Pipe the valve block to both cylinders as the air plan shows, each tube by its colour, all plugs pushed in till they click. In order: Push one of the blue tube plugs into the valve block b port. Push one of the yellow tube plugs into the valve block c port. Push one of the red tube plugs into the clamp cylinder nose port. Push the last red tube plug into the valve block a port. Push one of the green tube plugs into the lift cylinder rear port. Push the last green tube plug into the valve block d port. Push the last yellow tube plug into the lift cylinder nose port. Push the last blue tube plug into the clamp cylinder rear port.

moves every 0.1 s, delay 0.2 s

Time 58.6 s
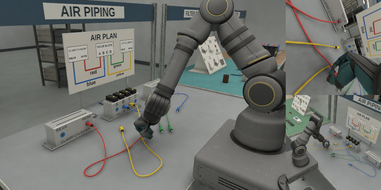C520 R504606428526594523432501573000t515530591i515546592m505538553e553497417

R533479542498467492500t501506498i501494497
R535482544498466491500t501507497i502493496
R533485542498469491500t501508496i502492495
R527488536499474492500t501509496i501491495
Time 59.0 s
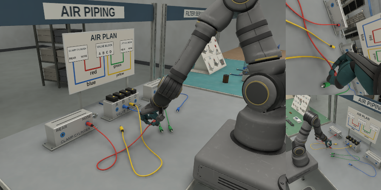C520 R511598437525593528414508551000t515530591i516546592m505538553e568487411

R520491530499479494500t501509495i500491494
R515493526499482495500t501510495i500490494
R511494525499483496500e497499495
R505494527499483495500e488501495
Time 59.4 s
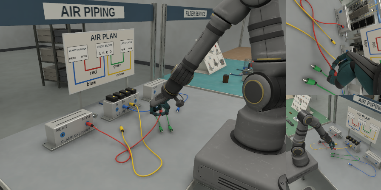C520 R520594449523591534404516524000t514530590i517545592m505538553e576484406

R498493530500481495500t501507497i501493496e482503499
R494493531500480494500t502508496i502491495
R483495531500476492500t502509495i502491494
R469498528500472491500t502510495i502490494
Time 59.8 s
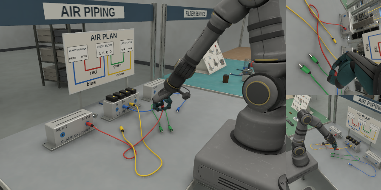C520 R521592456521590537402520506000t514530590i516545592m505538553e574484405

R456501520501469489500
R447504511501467489500
R444506500502466489500
R443508491502466489500
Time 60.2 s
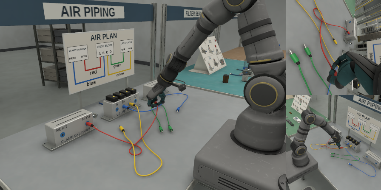C520 R514591465517589542406528480000t514530590i516545592m505538553e566487409

R445512487502466489500
R447516487502467489500
R456521494502470490500
R467525503502475492500
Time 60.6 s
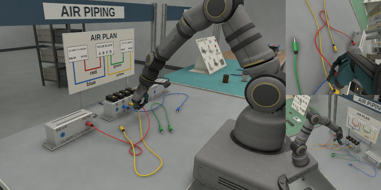C520 R497593464512586549423539450000t514530590i517545592m505538553e554494413

R478522510501483494500
R484516513501490497500
R487509511e487517506
R490504509
